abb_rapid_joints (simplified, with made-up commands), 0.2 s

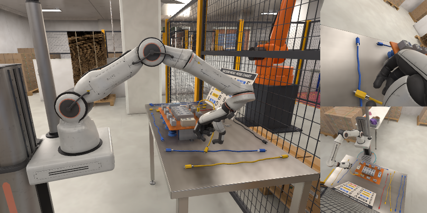R joints 12 51 69 -121 -105 63, 646 -34 931, 9 6 -99, -62 78 -1, 17, tips 24 40 155, 25 94 156, 9 62 105, -14 57 94, -30 55 85. Torso joints 588. Base. Camera 170 -780 1368, 28 92 -28, 96 -29 -1
MoveAbsJ [12.0,51.3,68.9,-120.6,-104.9,62.5], v10, fine, tool0;
g_MoveTo 16.5;
Set_thumb [24.4,40.0,154.7];
Set_index [24.5,93.8,156.4];
Set_middle [9.2,61.7,105.2];
Set_ring [-14.0,57.2,93.6];
Set_little [-30.2,55.1,84.7];
Set_torso [588.3];
Set_base [0.0,0.0,0.0];

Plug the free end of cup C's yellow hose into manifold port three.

MoveAbsJ [12.0,52.1,71.0,-122.1,-101.4,59.6], v150, fine, tool0;
g_MoveTo 17.0;
Set_index [24.5,93.7,156.4];
Set_middle [9.2,61.8,105.3];
Set_ring [-14.1,57.2,93.8];
Set_little [-29.8,55.0,84.6];
Set_base [0.0,-0.2,0.0];
